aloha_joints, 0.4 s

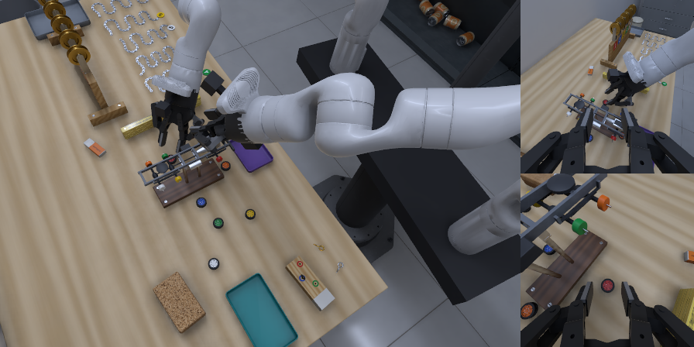R joints -17 48 -36 93 7 15 36, 697 -162 67, 45 42 -79, 69 -72 0, 40. L joints -4 33 -40 86 -10 24 39, 636 -38 268, 41 -64 -65, -82 -57 3, 40. Camera 744 364 828, -25 -41 -88, -91 40 7
[-0.066, 0.580, -0.705, 1.501, -0.174, 0.424, 0.680, 0.47, -0.302, 0.843, -0.631, 1.623, 0.120, 0.255, 0.627, 0.47]

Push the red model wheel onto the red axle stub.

[-0.066, 0.580, -0.705, 1.501, -0.174, 0.424, 0.680, 0.47, -0.272, 0.899, -0.604, 1.610, 0.132, 0.207, 0.629, 0.47]
